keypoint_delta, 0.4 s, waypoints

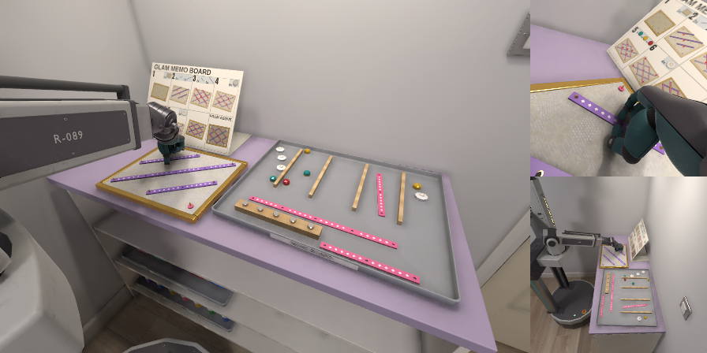R -337 443 714, -10 99 -1, -18 0 98, 0, tips 17 34 104, 19 60 104, 7 33 75, -9 29 69, -17 31 61. Base. Camera 458, -1 58 81, 100 1 0

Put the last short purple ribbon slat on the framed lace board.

R500500500501501494499501505t500496500i499507501m500500501r500500501l501500501 B500500500
